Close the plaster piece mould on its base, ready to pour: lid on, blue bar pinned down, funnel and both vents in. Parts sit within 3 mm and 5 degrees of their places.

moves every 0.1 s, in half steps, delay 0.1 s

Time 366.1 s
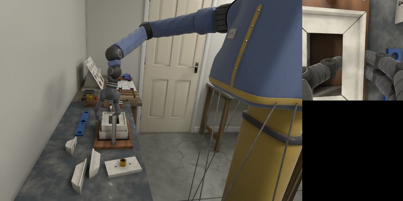C519 R447617490489596475403484484029t500474676i515526678m485526678e493496607

R502498499t500497500i500503500m500503500
Rt500496500i500504500m500504500
Rt500493500i500506500m500507500
Rm500505500
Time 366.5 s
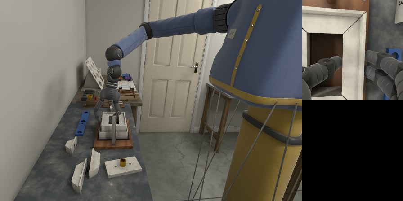C519 R447617490489596474403484484037t500470676i515530678m485530678e493496607

hold
hold
R502494499
R502486499e499488502
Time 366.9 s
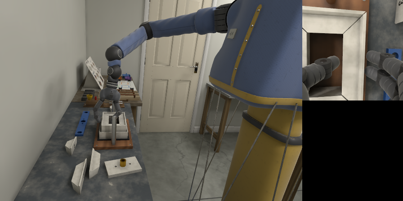C519 R447617490489596474403484484046t500465676i515534678m485534678e493496607

R502472499
R501450496
R501436496502496501500
R498426491502480501500
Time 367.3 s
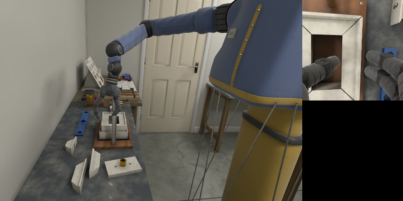C519 R447610490489596474403484484046t500465676i515534678m485534678e493493608

R493424488504462499500
R487432480504446499500e476460476
R482444470504436501500e467462464
R477460464506432502500e458466451
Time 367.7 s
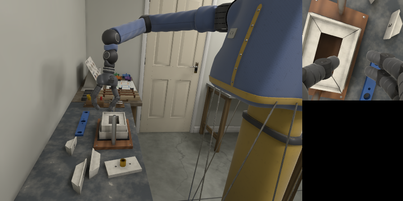C519 R445596487496596474412484455046t500465676i515534678m485534678e490486606

R477472464505432504500e456476444
R477484462505430504500e457482440
R476488462503430503500e455478433
R476498462503430503500
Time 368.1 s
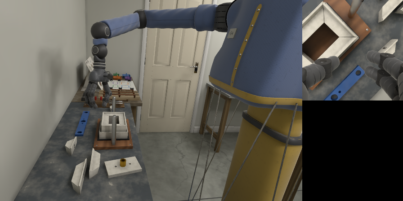C519 R439591479507597478452484414046t500465676i515534678m485534678e479478591

R476502460503432505500
R476508460502432507500
R476510460502430507500e460486422
R476512460500430506500
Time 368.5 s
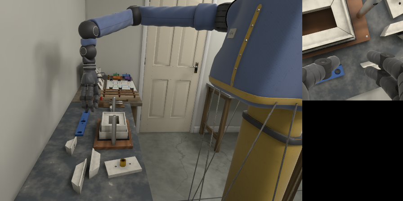C519 R434593472512598484494485401046t500465676i515534678m485534678e472476580

R477514458500432506500
R477518458500432506500e467488418
R478522460498432506500
R476522460498430506500
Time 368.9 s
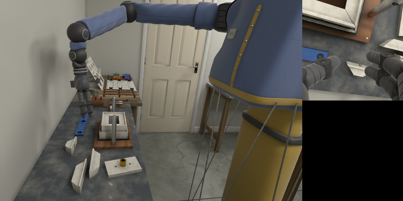C519 R429597463515598491543485411046t500465676i515534678m485534678e465473563

R478524460496430505500
R476526460496430505500e478494423
R477528462496432505500e483496422
R477532462496432505500e483496420
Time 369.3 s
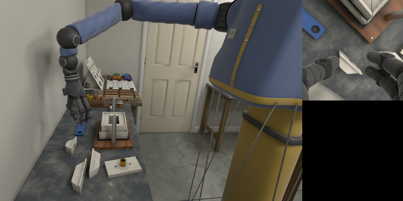C519 R423603456516599496581485444046t500465676i515534678m485534678e460471547

R477534462495432505500
R481536465495434503500
R483538470495438503500
R488534478495448503500
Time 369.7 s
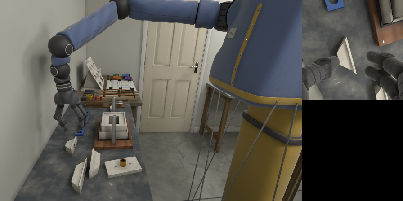C519 R418611448515599500598485490046t500465676i515534678m485534678e458471531

R492530483495460503500
R496526491498478501500
R500522494499492502500
R503512497
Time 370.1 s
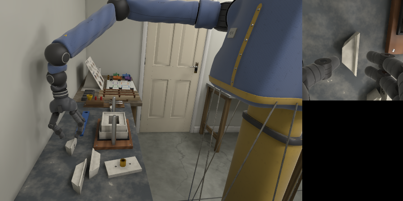C519 R416619445514599501598486515046t500465676i515534678m485534678e457474522

hold
hold
R502498499
R502500499
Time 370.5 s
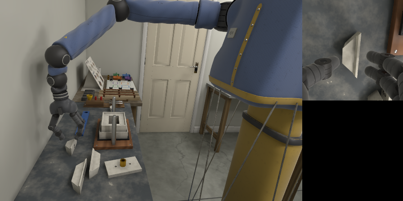C519 R416619445514599501598486515046t500465676i515534678m485534678e457475522

R504508499
R504518499
R504534499
R502542499
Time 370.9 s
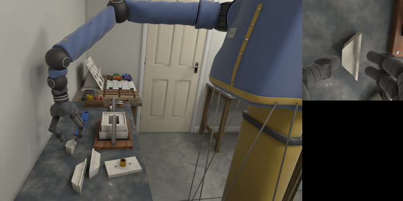C519 R417623445514599501598486515046t500465676i515534678m485534678e457476521

R502536499
R502524499
R502510499
hold
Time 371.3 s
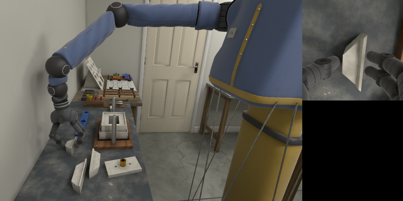C519 R416630445514599501598486515046t500465676i515534678m485534678e457482519

hold
hold
Rt500504500i500496500m500497500
Ri500495500m500496500
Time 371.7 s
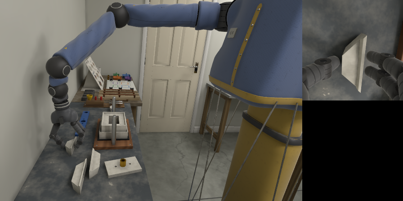C519 R417630445514599501598486515045t500466676i515533678m485533678e457482519

Rt500504500i500495500m500496500
Rt500504500i500495500m500496500
Rt500504500i500495500m500496500
Rt500504500i500495500m500496500
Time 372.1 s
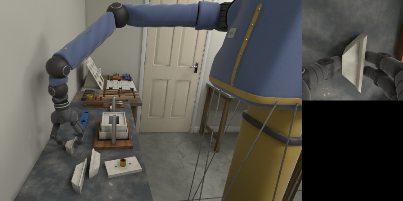C519 R417630445514599501598486515034t500471676i515527678m485528678e457482519

Rt500504500i500495500m500496500
Rt500499500i500500499m500496500
Rt500504499i500496499m500498500
Rt500515495i500488496m500490497
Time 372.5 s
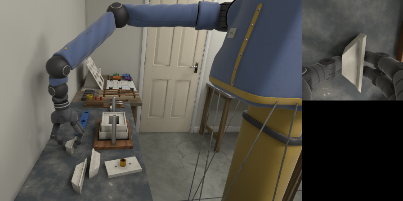C519 R417630445514599501598486515032t500471677i515526678m485526678e457482519

Rt500525490i500481493m500484494
Rt500527489i500479493m500481493
R502494499i500478492m500480493
R502486499e497492489
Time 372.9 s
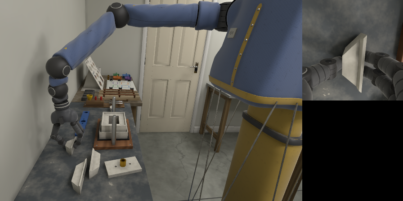C519 R417630445514599501598486515028t500474676i515524678m485525677e457482519

R502474501e499486498
R503454505500506500500e499476512
R504436514500514500500
R509424534500528500500
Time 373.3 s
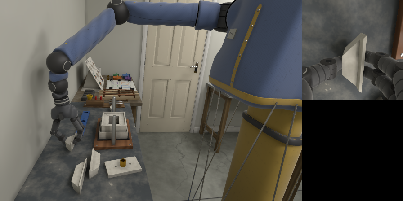C519 R417622447513599500599487510028t500474676i515524678m485525677e457476523

R516420554500542500500
R529426575501554498500
R539432582501562498500
R550444579501566498500
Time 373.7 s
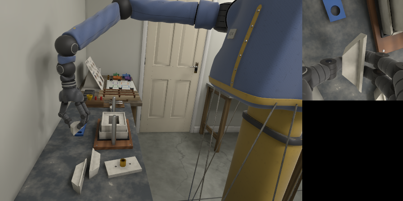C519 R421608459513599496597487479028t500474676i515524678m485525677e459471541

R561454569499566498500e536494621
R571462558499566498500
R578470549501566498500
R587478537501566498500
